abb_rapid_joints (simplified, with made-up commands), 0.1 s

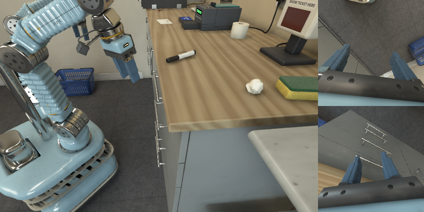R joints 66 -25 11 75 -1 100 -52, 204 -485 274, 21 -13 -97, 10 99 -11, 46. L joints -23 9 0 71 -19 108 18, 425 203 221, 0 0 -100, 0 100 0, 94. Torso joints 169. Camera -103 -864 527, 60 50 -62, 64 -77 -1
T_ROB_R: MoveAbsJ [66.1,-25.0,10.6,74.9,-0.5,100.4,-52.3], v10, fine, tool0;
T_ROB_R: g_MoveTo 46.1;
T_ROB_L: MoveAbsJ [-23.0,9.1,0.1,70.6,-19.4,107.5,18.5], v10, fine, tool0;
T_ROB_L: g_MoveTo 94.0;
Set_torso [169.3];

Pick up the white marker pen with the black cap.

T_ROB_R: MoveAbsJ [65.6,-22.6,12.9,68.6,3.5,97.5,-45.9], v300, fine, tool0;
